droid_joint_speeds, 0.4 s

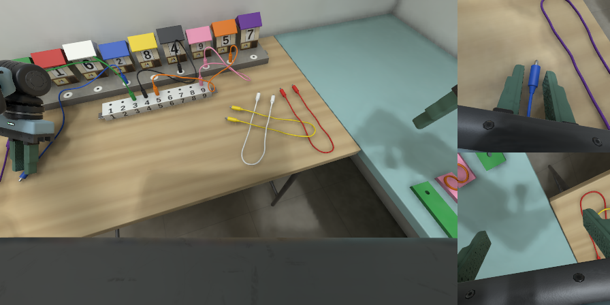R joints 115 78 -62 120 96 -104 38, 428 -391 185, 8 1 -100, -7 100 1, 110. L joints 134 51 -134 74 109 -107 1, 413 496 19, -75 18 -64, 24 97 0, 24. Torso joints 300. Base. Head 0 60. Camera 213 0 443, 50 0 -87, 0 -100 0

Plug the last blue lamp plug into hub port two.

[0.01, 0.00, 0.00, 0.00, 0.00, -0.01, 0.00, 0.00, -0.03, 0.01, 0.04, -0.01, -0.02, -0.01, 0.00, 0.78, -0.002, 0.000, 0.000, 0.000, 0.00, 0.00]
